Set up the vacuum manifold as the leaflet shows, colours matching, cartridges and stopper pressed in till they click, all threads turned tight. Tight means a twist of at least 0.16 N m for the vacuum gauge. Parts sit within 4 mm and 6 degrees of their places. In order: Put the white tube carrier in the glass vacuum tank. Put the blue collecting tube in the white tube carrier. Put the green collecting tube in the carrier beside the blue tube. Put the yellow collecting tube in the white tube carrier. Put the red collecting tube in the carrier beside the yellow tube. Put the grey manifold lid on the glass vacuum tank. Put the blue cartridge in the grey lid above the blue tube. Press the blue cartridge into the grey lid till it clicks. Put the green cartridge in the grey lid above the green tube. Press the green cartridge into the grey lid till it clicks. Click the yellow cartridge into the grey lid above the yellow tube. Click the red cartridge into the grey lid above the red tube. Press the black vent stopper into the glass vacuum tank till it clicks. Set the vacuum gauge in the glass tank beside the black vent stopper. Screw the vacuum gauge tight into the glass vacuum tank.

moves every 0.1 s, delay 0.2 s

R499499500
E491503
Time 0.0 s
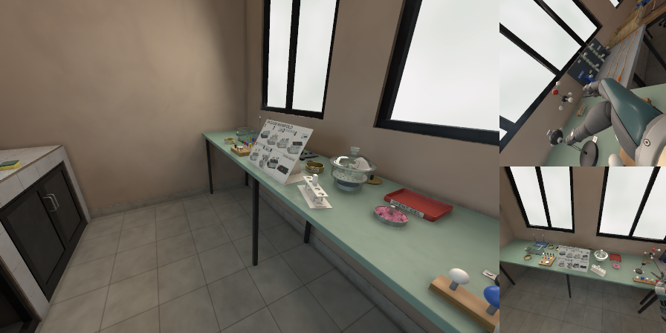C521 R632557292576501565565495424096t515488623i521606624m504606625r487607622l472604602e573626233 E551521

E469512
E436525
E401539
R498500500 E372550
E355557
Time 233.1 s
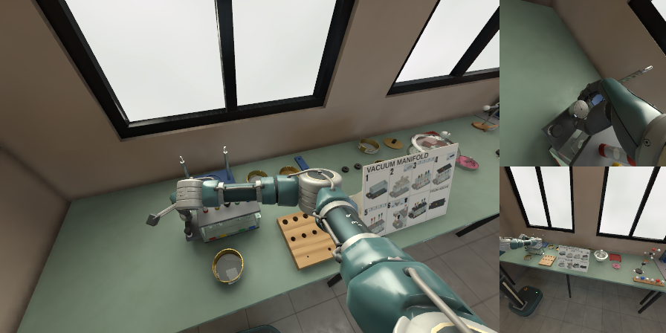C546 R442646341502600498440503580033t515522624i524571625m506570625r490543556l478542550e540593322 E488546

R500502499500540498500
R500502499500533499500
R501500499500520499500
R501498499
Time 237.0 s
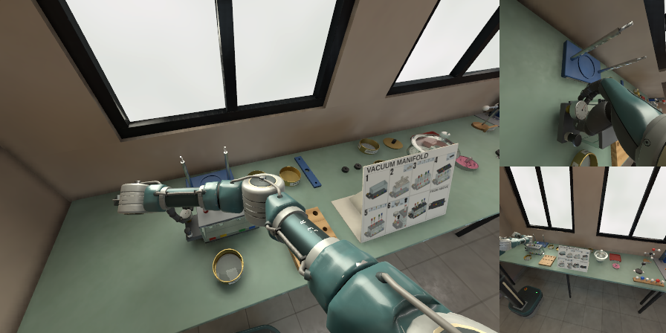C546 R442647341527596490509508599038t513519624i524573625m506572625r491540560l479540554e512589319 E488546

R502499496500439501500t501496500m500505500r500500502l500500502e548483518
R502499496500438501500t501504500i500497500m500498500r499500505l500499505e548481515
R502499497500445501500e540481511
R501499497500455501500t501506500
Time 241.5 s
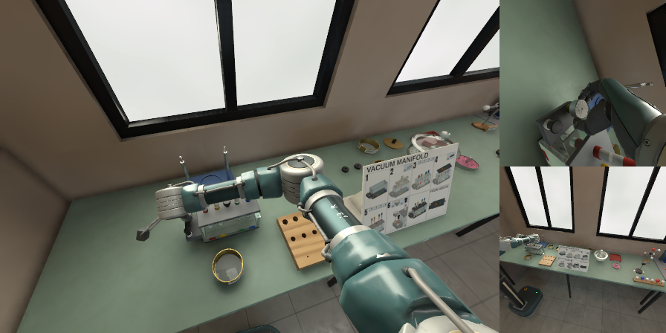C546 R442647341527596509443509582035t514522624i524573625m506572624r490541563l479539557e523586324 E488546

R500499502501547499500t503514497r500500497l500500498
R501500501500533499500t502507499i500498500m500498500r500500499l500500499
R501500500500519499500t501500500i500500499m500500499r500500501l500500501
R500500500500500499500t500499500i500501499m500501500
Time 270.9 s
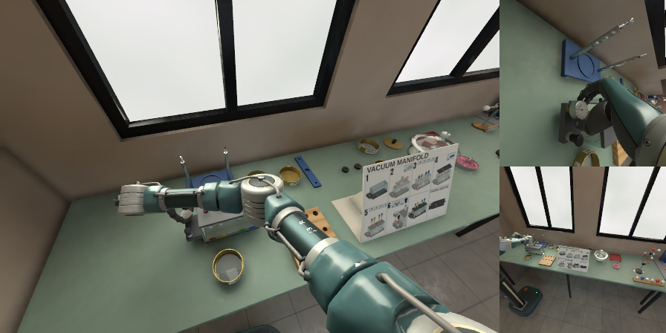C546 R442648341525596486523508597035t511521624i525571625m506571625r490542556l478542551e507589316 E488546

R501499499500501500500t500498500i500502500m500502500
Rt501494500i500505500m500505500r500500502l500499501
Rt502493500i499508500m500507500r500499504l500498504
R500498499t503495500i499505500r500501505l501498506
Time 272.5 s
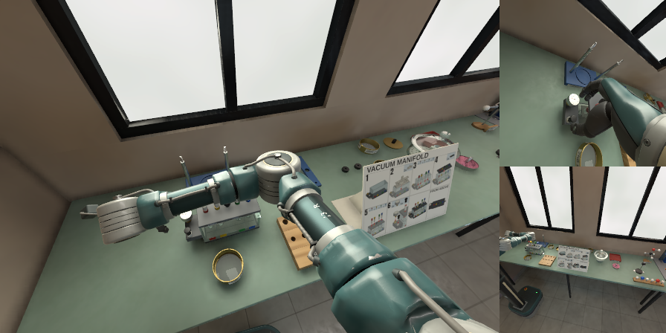C546 R438626323494600506509494599059t515510624i524584625m506584625r490540566l479540559e516579324 E488546

R496493471508493513500t500497500i500503500m500502500
R497494476506494511500
R498497485504497506500m500501500
R499499494
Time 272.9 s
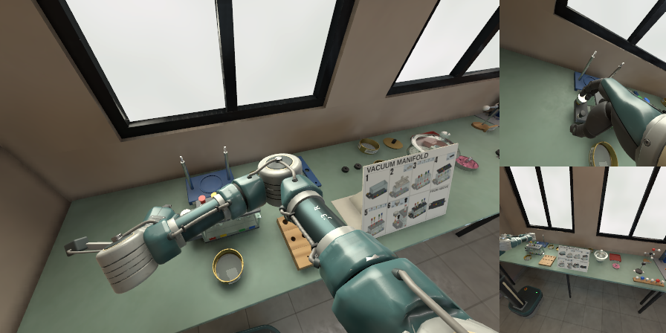C546 R436623311475595516501484599065t515507624i524587625m507587625r490540566l479539560e518581324 E488546

R499500499500500500500
hold
hold
hold
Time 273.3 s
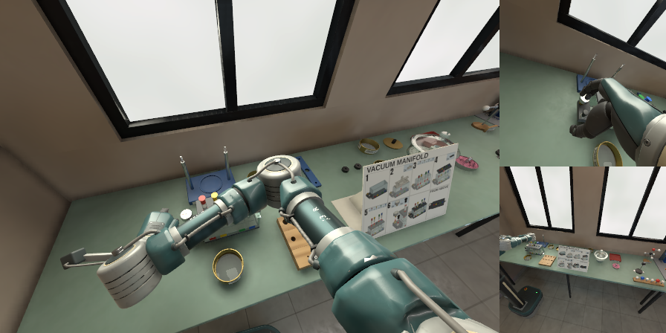C546 R436623310473595517501483599066t515506624i524587625m507587625r490540566l479539560e517582324 E488546

hold
hold
hold
hold
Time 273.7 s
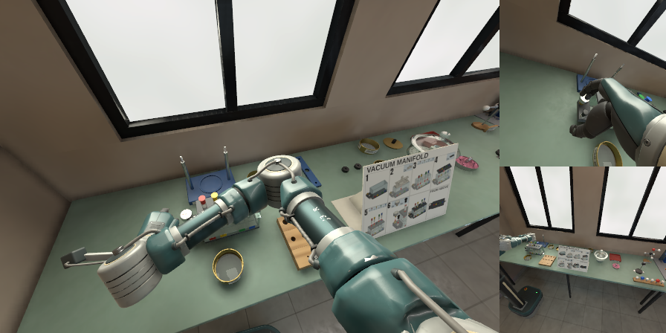C546 R436623310473595516501483599066t515506624i524587625m507587625r490540566l479539560e517582324 E488546

hold
hold
hold
hold
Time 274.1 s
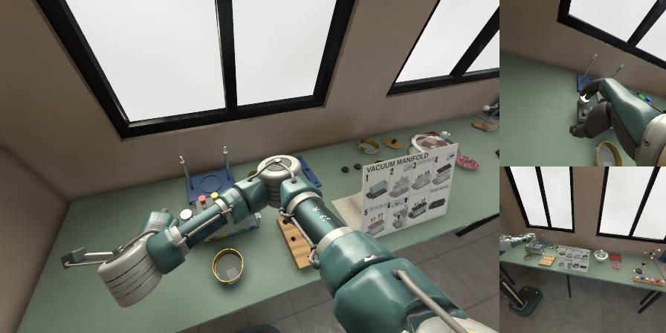C546 R436623310473595516501483599066t515506624i524587625m507587625r490540566l479539560e517582324 E488546

done
